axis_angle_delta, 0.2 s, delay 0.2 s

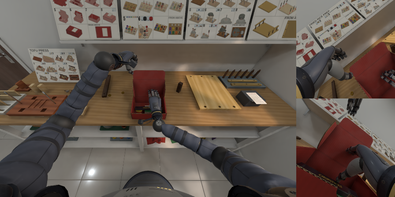R 610 -16 936, 83 11 -54, 54 7 84, 96, tips 15 -9 124, 21 106 124, 4 107 125, -12 107 122, -28 105 102. L 652 85 1166, 44 -20 -87, -84 24 -48, 60, tips 15 -9 125, 21 -84 126, 4 -85 126, -13 -85 122, -27 -87 109. Base. Head 0 48. Camera 126 1 1473, 67 0 -74, 0 -100 0

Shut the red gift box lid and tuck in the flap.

right position: 0.0 -0.2 -1.5; rotation: -0.50 0.86 0.00 0.9; thumb: 0.0 -2.8 -1.4; index: 0.0 0.0 0.0; middle: 0.0 -0.1 0.0; ring: 0.0 0.0 0.0; little: 0.0 0.0 0.0
left position: 6.6 -6.2 1.3; rotation: 0.32 0.37 0.87 16.6; gripper: 6.0; thumb: 0.0 0.0 -0.1; index: 0.0 0.0 0.0; middle: 0.0 0.0 0.0; ring: 0.0 0.0 0.0; little: 0.0 0.0 0.0
base: 0.0 0.0 0.0
head: 0.1 0.0
